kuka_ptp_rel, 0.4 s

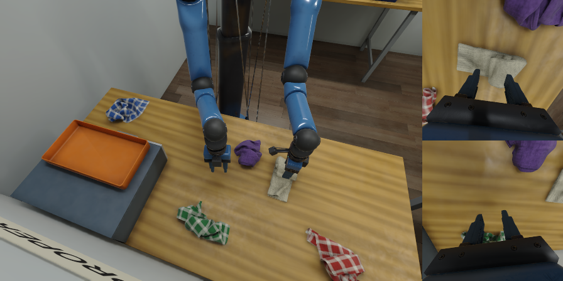R joints -1 16 98 2 -106 15, 553 -203 128, 14 3 -99, 24 97 6, 40. L joints -15 29 70 0 -100 76, 591 76 88, 0 0 -100, -87 49 0, 55. Torso joints 728. Base. Camera 900 -262 885, -54 5 -84, 16 99 -4

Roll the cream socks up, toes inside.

L: PTP_REL {A1 1.23, A2 -5.21, A3 7.77, A4 1.44, A5 0.59, A6 -6.32}
